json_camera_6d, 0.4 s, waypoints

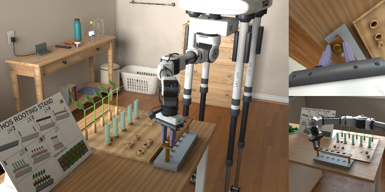R 95 181 1382, -2 94 35, -69 -26 67, 32. Base. Camera 775, 2 -94 -35
{"arm": {"position": [0.095, 0.181, 1.382], "rotation": [-0.719, 0.229, -0.656, -0.695, -0.258, 0.671], "gripper": 0.032}, "base": [0.000, 0.000, 0.000]}

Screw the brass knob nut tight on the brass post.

{"arm": {"position": [0.096, 0.181, 1.382], "rotation": [-0.446, 0.298, -0.844, -0.895, -0.170, 0.413], "gripper": 0.000}, "base": [0.000, 0.000, 0.000]}
